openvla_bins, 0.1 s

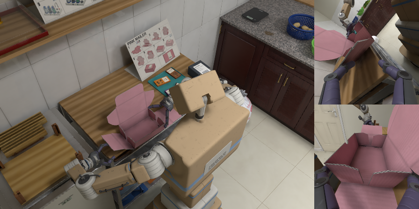R -17 88 1838, -66 73 -15, -70 -53 48, 126, tips 0 -90 136, 0 97 132. L -262 268 1686, 64 -28 71, 28 95 12, 57, tips 0 37 146, 0 -36 147. Base. Camera 1484, 0 -67 -75

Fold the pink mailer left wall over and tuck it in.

128 128 128 128 128 128 255 128 128 128 128 128 128 131 122 128 138 124 137 116 128 128 128 128 128 128 128 128 128
